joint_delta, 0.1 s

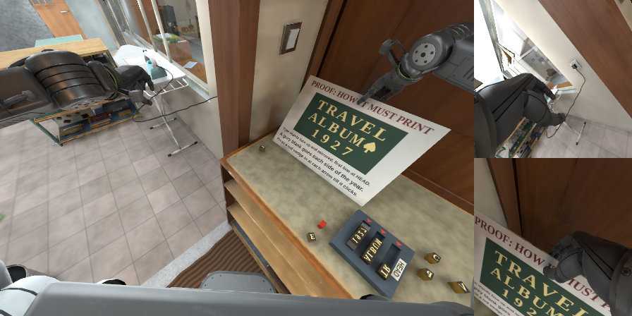R joints 119 57 -114 78 88 -65 73, 630 -385 264, 13 37 -92, 72 -67 -17, 19, tips 13 26 103, 17 57 105, 3 58 105, -11 59 102, -23 61 91. L joints 128 72 -113 127 49 -58 69, 541 267 315, 47 -1 -88, -88 0 -47, 20, tips 12 -17 105, 12 -61 106, 5 -37 62, -8 -34 55, -18 -33 50. Torso joints 732. Base. Camera 131 3 538, 65 3 -76, 5 -100 0

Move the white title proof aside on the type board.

R500500500500501500500501t499495501i500496500m500496500r500496500l500496500 L500500500500500500500499t500500500i500500500m500500500r500500499l500500500 B500500500
